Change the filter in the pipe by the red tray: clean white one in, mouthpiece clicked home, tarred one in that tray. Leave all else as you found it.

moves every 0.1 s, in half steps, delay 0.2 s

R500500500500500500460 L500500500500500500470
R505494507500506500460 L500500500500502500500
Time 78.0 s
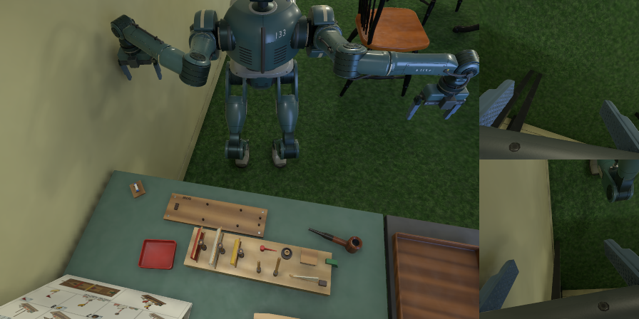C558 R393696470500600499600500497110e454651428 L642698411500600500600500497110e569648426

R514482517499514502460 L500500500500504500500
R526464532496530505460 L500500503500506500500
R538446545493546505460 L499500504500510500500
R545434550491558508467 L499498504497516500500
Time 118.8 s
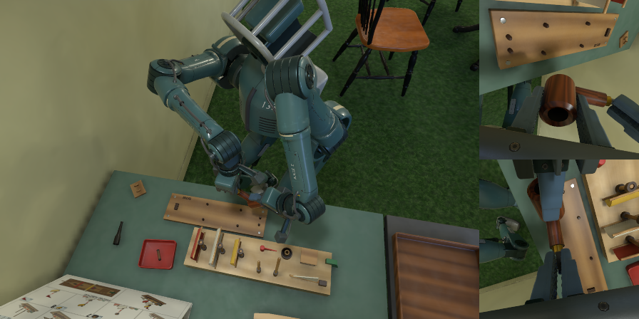C558 R484693346505600498467500406008e436640408 L498704342446573542428434522040e516606365

hold
hold
R500498500500500500522
R499490502
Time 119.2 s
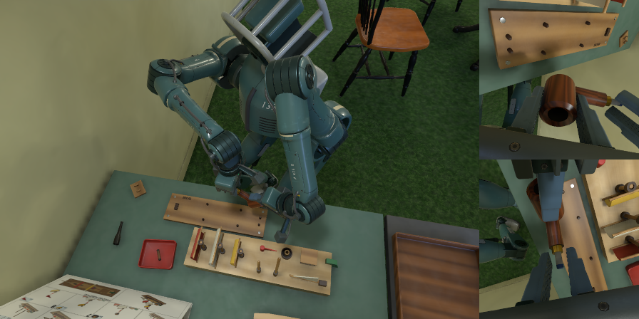C558 R484693346505600498467500406021e436640408 L498704342446573542428434522040e516606365

R494478501
R487466503500502497500
R472464503498510493500
R449472499496522489500e465490533
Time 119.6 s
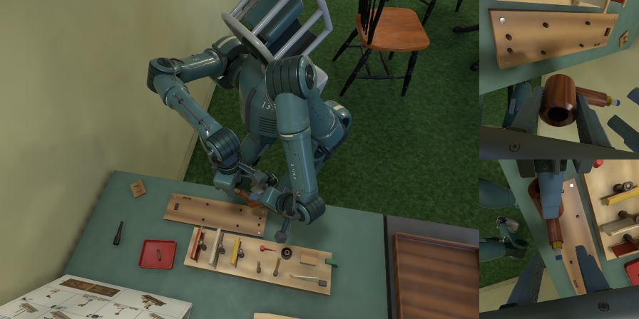C558 R483690346506600498467500406043e436639408 L498704342446573542428434522040e516606365

R427488494493532484500
R409508488488538480500
R396526485485540480500
R392536481487538481500
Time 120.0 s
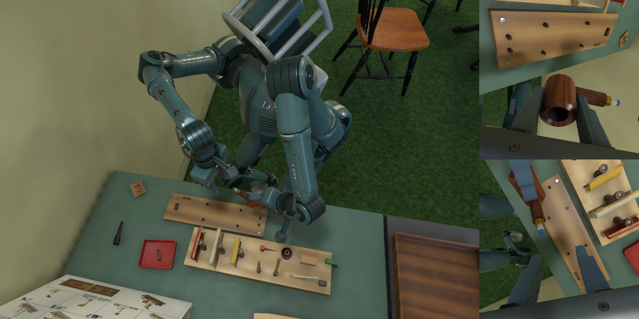C558 R471685346515599492450500413043e429638415 L498704342446573542428434522040e516606364

R391542478487534484500
R393544476486532486500
R391544475485530487500e462542536
R391546475485530490500e471536533
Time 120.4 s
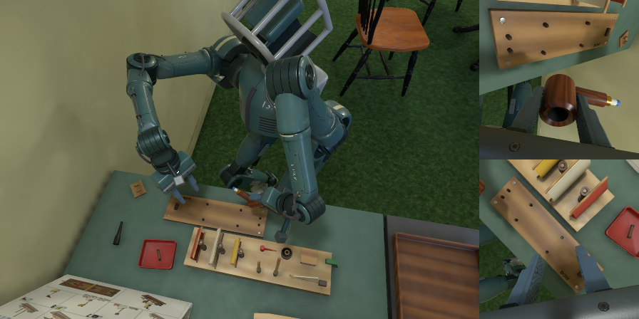C558 R447692341524594476428500430043e415648425 L498704342446573542428434522040e516606364

R391548475485530490500
R394550475485530490500
R392554474484530492500
R395554473482532493500
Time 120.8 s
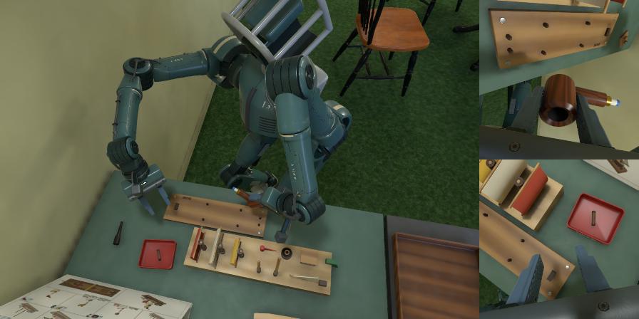C558 R423702335525588460414501448043e408657432 L498704342446573542428434522040e516606364

R395554473479534493500
R395556473478536495500e494544508
R399558474477538497500
R409558475474540497500
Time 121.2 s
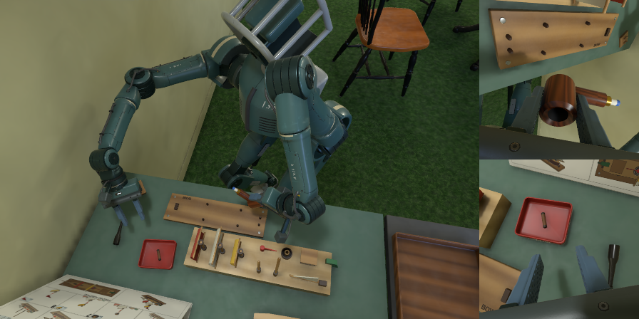C558 R400714330518580444405501470043e405668434 L498704342446573542428434522040e516606365

R430550478476538498500
R455536486482528500500
R478520492489516501500
R493508496
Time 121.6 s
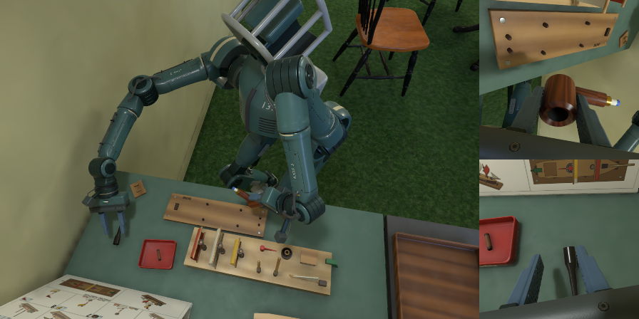C558 R382726325502569428400500498043e404678436 L498704342446573542428434522040e516607365

hold
hold
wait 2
R501510496500500500492
R500520490
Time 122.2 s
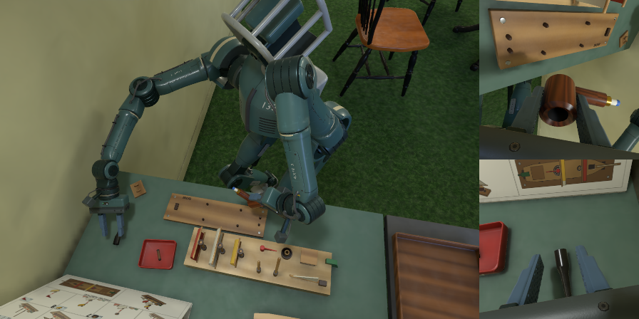C558 R380728324498567426400500502043e404680436 L498704342446573542428434522040e516607365

R500534487
R500540487
R499534494
R500520497
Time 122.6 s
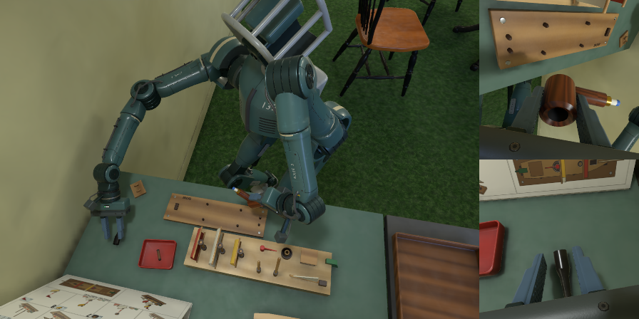C558 R380732323498567426400500502035e405683434 L498704342446573542428434522040e516607365

hold
R500502500
hold
R500500500500500500466
